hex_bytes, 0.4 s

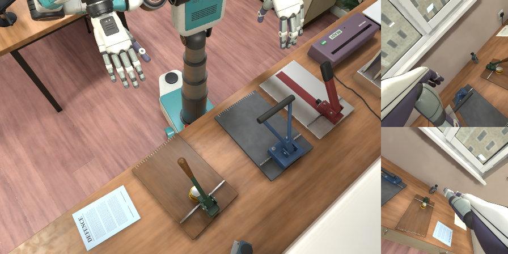R -175 606 521, 0 100 0, 46 0 -89, 27, tips 57 103 74, 27 140 92, 4 149 97, -17 141 93, -40 120 81. L 224 571 597, 0 100 0, -46 0 89, 93, tips 15 10 122, 21 -103 119, 4 -105 123, -13 -106 119, -28 -101 98. Camera 1939, 0 88 47, 100 0 0

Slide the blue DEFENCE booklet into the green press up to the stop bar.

6D9A748E86FA8B5937B8C7FA8057FF8008008008008008007FE80B7F280080080081682C7FD7FF80080B000800800800800800800800800800800800800800800800
